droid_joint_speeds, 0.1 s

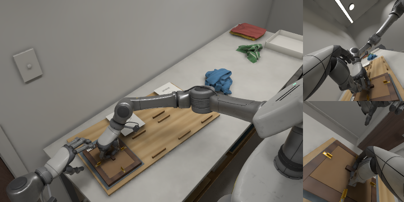R joints 68 20 -63 57 -84 57 133, 659 102 776, 0 0 -100, 10 100 0, 1, tips 18 38 122, 19 63 123, 7 48 68, -11 46 60. L joints 41 64 -52 81 -14 60 81, 619 225 921, 6 -73 -68, -12 67 -73, 80, tips 11 -3 134, 25 -99 135, 6 -99 135, -11 -100 131. Torso joints 621. Base. Camera 39 442 1677, 54 -53 -65, -71 -70 -2

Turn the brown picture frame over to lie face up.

[0.02, 0.01, 0.01, 0.02, 0.01, 0.02, 0.02, 1.00, 0.000, 0.000, 0.000, 0.000, 0.000, 0.000, 0.000, 0.000, 0.000, 0.000, 0.000, 0.000, 0.00, 0.00, 0.00, 0.00, 0.00, 0.00, 0.00, 0.24, -0.002, -0.012, 0.000, 0.000, 0.016, 0.000, 0.000, 0.014, 0.000, 0.000, 0.014, 0.000, 0.001, 0.000, 0.000, 0.00]
